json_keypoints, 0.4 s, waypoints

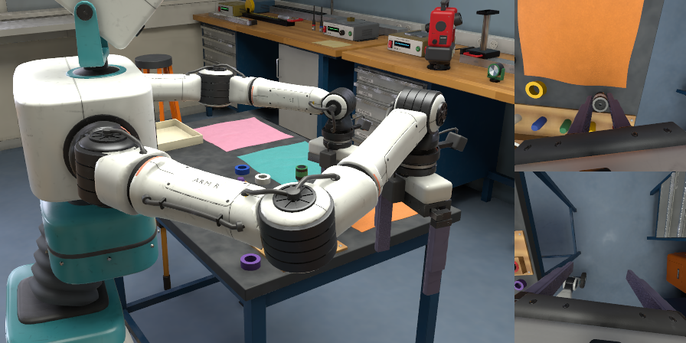R 485 -355 115, 0 0 -100, 0 -100 0, 128. L 570 45 8, -1 0 -100, 44 -90 0, 34. Base. Camera -26 -1048 628, 32 86 -39, 93 -35 -2
{"right": {"points": [484.8, -354.7, 235.1, 484.9, -280.7, 115.1, 484.8, -428.7, 115.1]}, "left": {"points": [570.6, 45.5, 127.9, 581.9, 20.7, 8.0, 557.9, 69.5, 7.9]}, "base": [0.0, 0.0, 0.000]}

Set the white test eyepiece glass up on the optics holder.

{"right": {"points": [485.0, -354.6, 235.1, 485.1, -280.6, 115.1, 485.0, -428.6, 115.1]}, "left": {"points": [570.6, 45.5, 130.9, 579.8, 24.7, 11.0, 559.9, 65.3, 10.9]}, "base": [-0.1, 0.0, 0.000]}
